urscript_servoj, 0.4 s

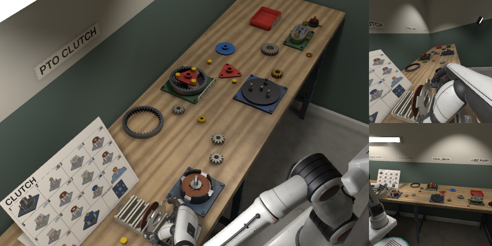R joints -77 20 107 -92 104 153, 422 422 91, 73 16 -66, 32 -94 13, 80, tips 21 -2 176, 21 135 178, 9 62 106, -14 57 94, -30 56 85. Torso joints 399. Base. Camera -159 778 1275, 53 -42 -73, -62 -78 0
servoj([-1.3388, 0.3523, 1.8626, -1.6068, 1.8075, 2.6720])
rq_move(106)
set_thumb([0.021, -0.002, 0.176])
set_index([0.021, 0.135, 0.178])
set_middle([0.009, 0.062, 0.106])
set_ring([-0.014, 0.057, 0.094])
set_little([-0.030, 0.056, 0.085])
set_torso([0.399])
set_base([0.000, 0.000, 0.0000])

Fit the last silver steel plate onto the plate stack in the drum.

servoj([-1.3249, 0.3765, 1.8547, -1.6026, 1.7766, 2.6950])
